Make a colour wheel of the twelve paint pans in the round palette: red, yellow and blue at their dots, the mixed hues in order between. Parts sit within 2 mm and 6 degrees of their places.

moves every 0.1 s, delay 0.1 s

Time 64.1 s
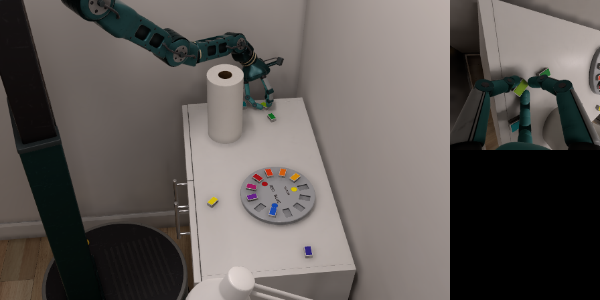C544 R532805631534582454454471416018t500482651i512507649m483510651e458730601

hold
R500491500m506496498
R500482500
R500472498500499501500
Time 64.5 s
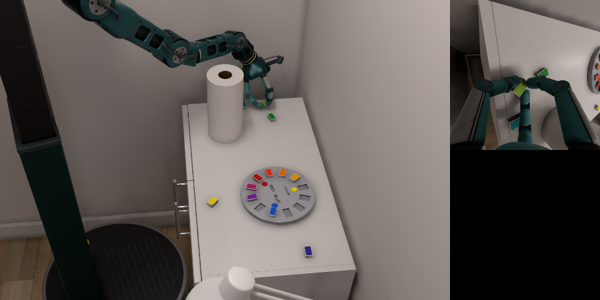C544 R532802632534582454454472416016t500482651i510506649m484510652e457732600

R500465495501497503500
R502458487502495504500
R504456478502494504500
R506461466502494504500
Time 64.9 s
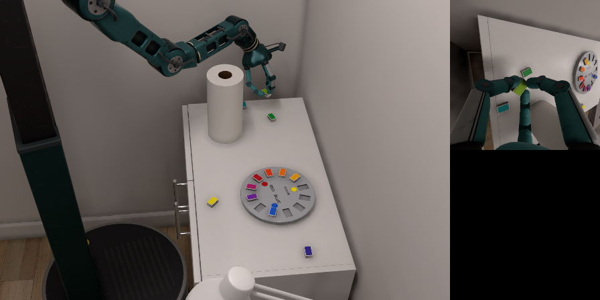C544 R532785627533585459461472412016t500482651i510506649m484510652e455736594

R508469458502494504500
R511480452501493504500
R512490448501493503500
R512497447501493503500
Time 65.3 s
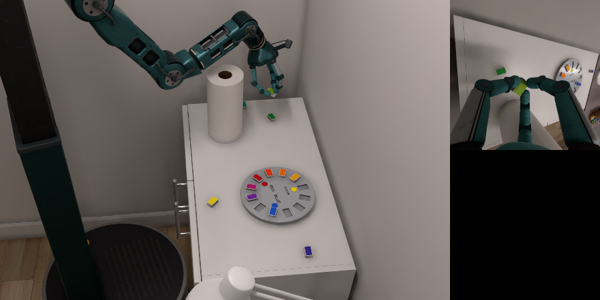C544 R537776607533588465472473408016t500482651i510506649m484510652e456740583

R512502447500493502500
R512506447500493501500
R511510448500494500500
R512511448500494500500
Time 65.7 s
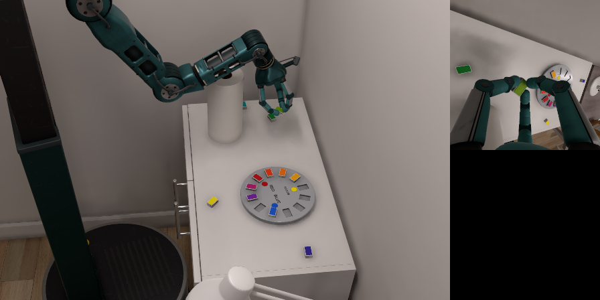C544 R542778585535589469482474405016t500482651i510506649m484510652e457742572

R512512449500494499500
R512514449500494498500
R511516449500494498500
R511515449500494497500
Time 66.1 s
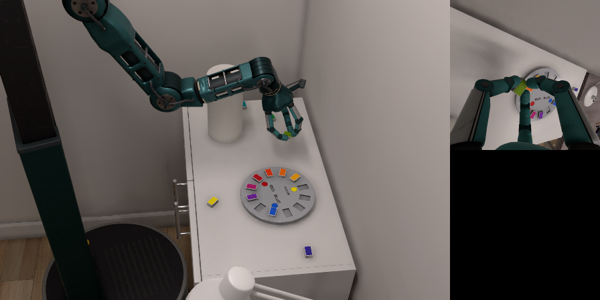C544 R547784563539588473491474404016t500482651i510506649m484510652e458742562

R512515450499494496500
R512516450499494496500
R511517451499493496500
R510517454498493496500
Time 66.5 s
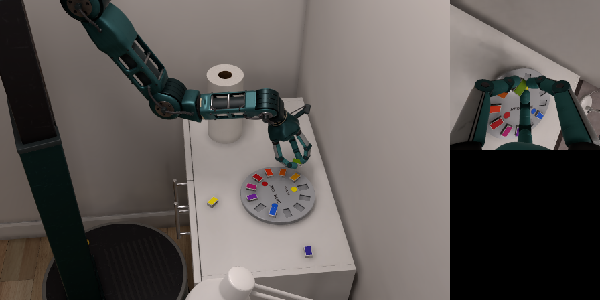C544 R552791541546585476498474403016t500482651i510506649m484510652e461739552

R509515458498494496500
R507513467498495496500
R505511477499495497500
R502507488
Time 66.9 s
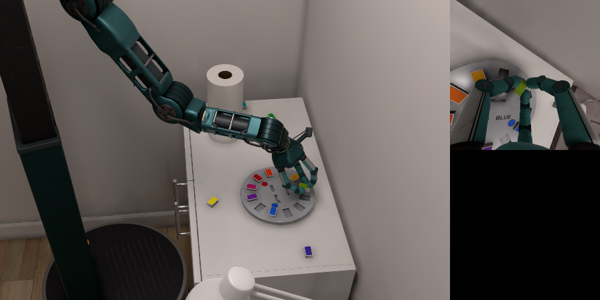C544 R556796528552582478504472404016t500482651i510506649m484510652e464736546

hold
R500500500499500500500
hold
hold
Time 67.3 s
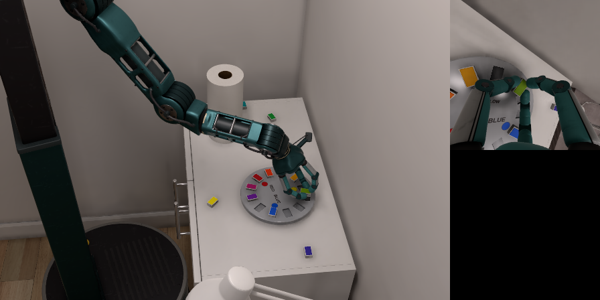C544 R556797526553582478506471404016t500482651i510506649m484510652e465735544

R500505501
R500510501
R500510501m507495497
R501506500t500503499m505497497
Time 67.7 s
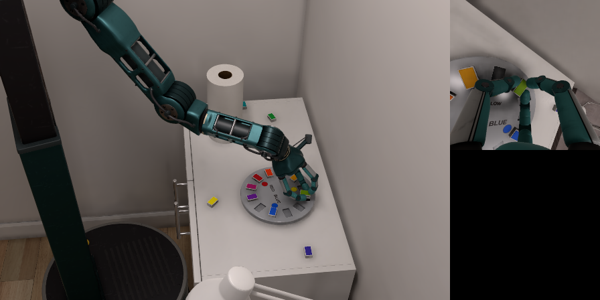C544 R556800526553582478505471404016t500482651i510506649m484509652e465734544

R500503500t500501500m502499499
R500501500t500499500m499500500
Ri501501500m499501500
Rt500498499i502501500m498501500
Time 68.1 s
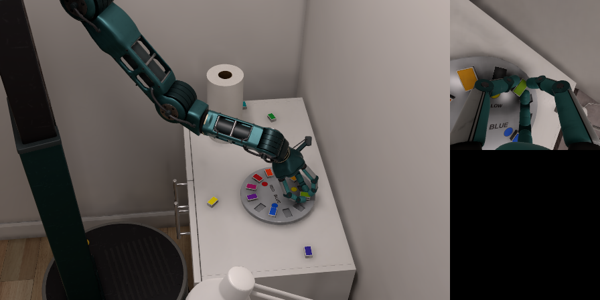C544 R556801526553582478506471404018t500480652i510506649m482510652e466734544

Rt500498499i503502500m498501500
Rt500498500m498501500
Ri505503501
Rt500498501i506503502
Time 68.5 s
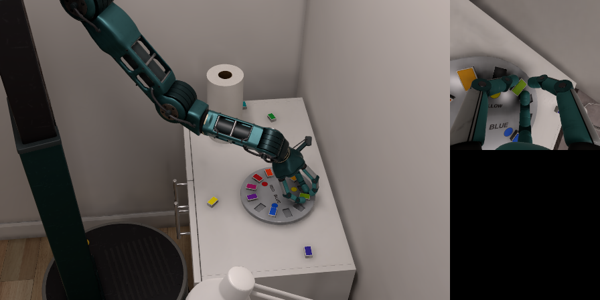C544 R556801526553582478506471404024t500478651i514508649m480511652e466734544

Ri506504503
Rm499501501
Rt500498501
hold
R500499500
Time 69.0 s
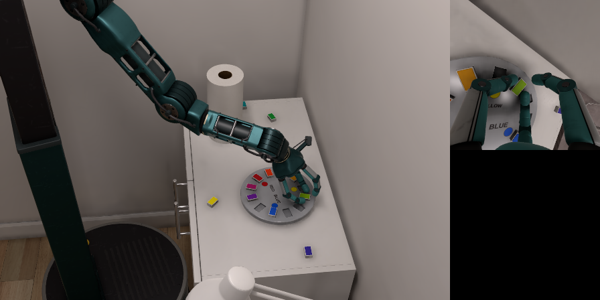C544 R556801526553582478505471404030t500477652i519511652m479512653e466734544

R500492500
R500484501t500497500i503502500m498501499
R499484505498495502500t500494500i506503501m495503500
R498488511496489504500t500495500
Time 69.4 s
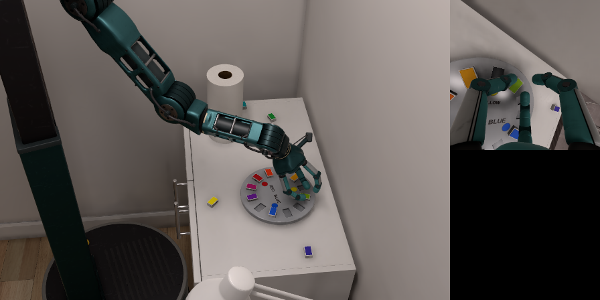C544 R556796527553582479508470405036t500473653i522513652m477513652e465735544

R498490517495485505500m497502500
R497490523495483505500i502501500
R497491525494483505500
R498492526494482505500
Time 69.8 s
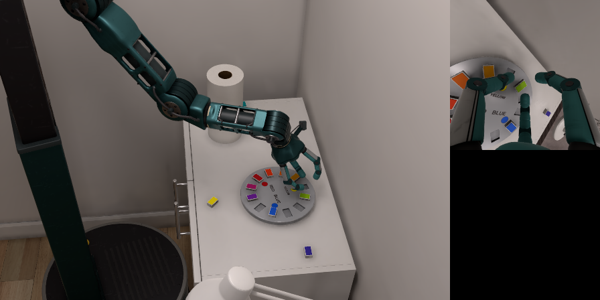C544 R555792534552584484529465411042t500470653i525515653m474515652e467734546

R499493527494482504500
R499493527494482504500
R499494528494482504500
R499494528494482504500
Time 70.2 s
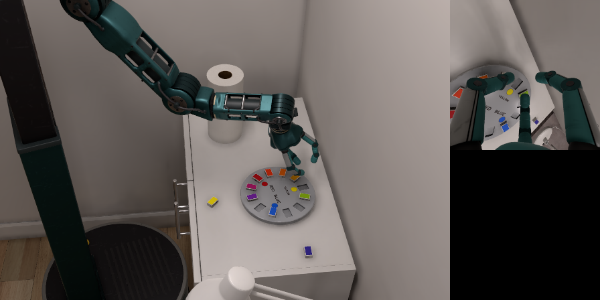C544 R554789546550586490554460426043t500470653i526515653m474515652e469733551

R499494529494482503500
R500494529494482503500
R501495529494482502500
R501496529494482502500
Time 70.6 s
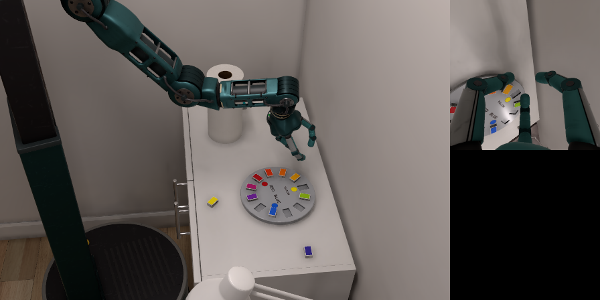C544 R554787558548587495573457447043t500470653i526515653m474515652e472731557

R500496530494482502500
R501496531494482502500
R500497532494481502500
R500497532494482501500
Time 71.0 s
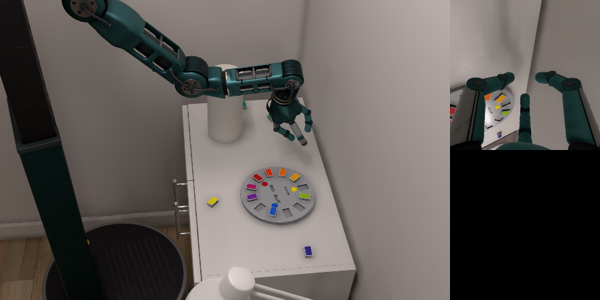C544 R554785573546589501586455476043t500470653i526515653m474515652e476728565

R500497533494482500500
R500498534494482500500
R500498534494482500500
R499499535494481500500
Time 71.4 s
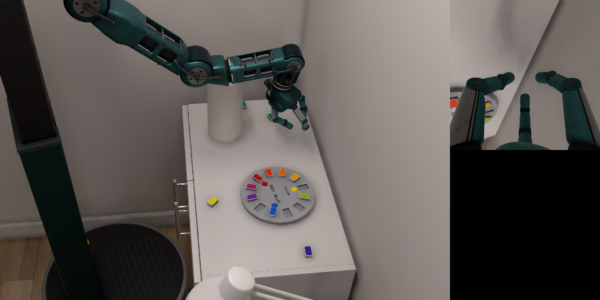C544 R554785586546589505589454500043t500470653i526515653m474515652e478726571

R498500536493481500500
R497500537493482500500
R494502538493482499500
R491503539493482499500
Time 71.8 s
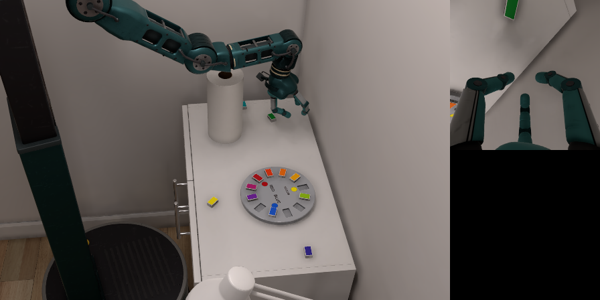C544 R553785601544589508585455529043t500470653i526515653m474515652e479721581

R487505539493483499500
R483506538493483498500
R477508535492482498500
R471509532492482498500
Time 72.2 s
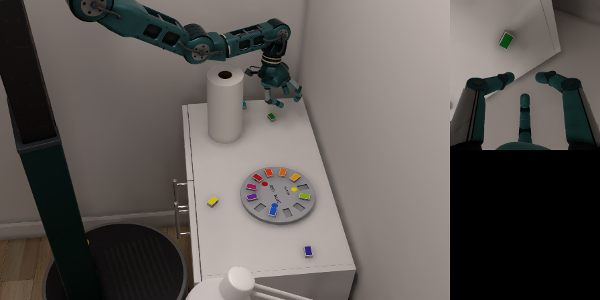C544 R545787620544589510571459558043t500470653i526515653m474515652e474722593

R465510528491483498500
R461511524491483498500
R458512519491483498500
R456512514491484498500
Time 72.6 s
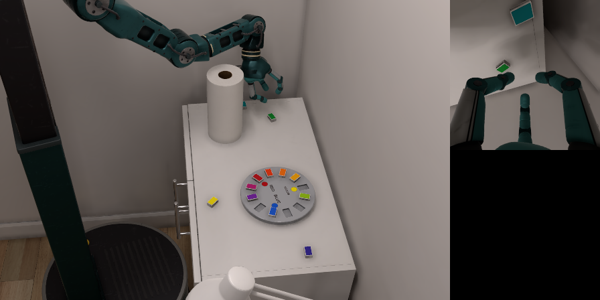C544 R529792630544589509552466579043t500470653i526515653m474515652e461731598

R458511510491485498500
R463510507492486498500
R473508504493488499500
R483506502495492499500
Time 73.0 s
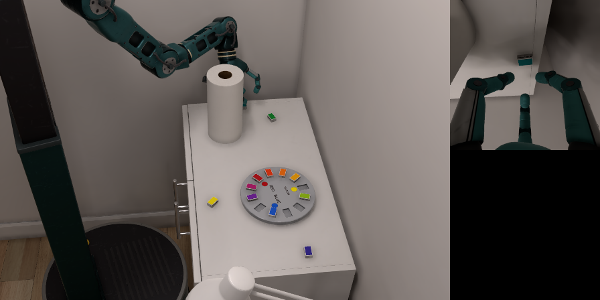C544 R513796633545589508533475591043t500470653i526515653m474515652e448739597

R492504501497496500500
hold
hold
hold
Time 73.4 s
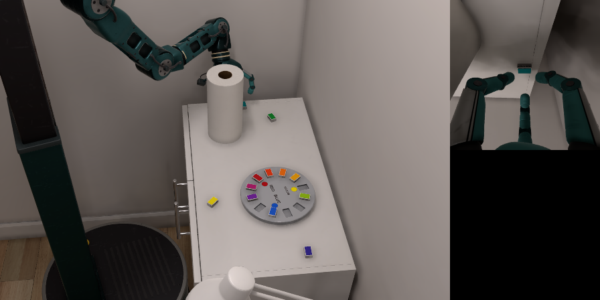C544 R511797633545589507530478593043t500470653i526515653m474515652e446739597

hold
hold
R505509501501499500500
R510519501501497500500
R510520501500498500500
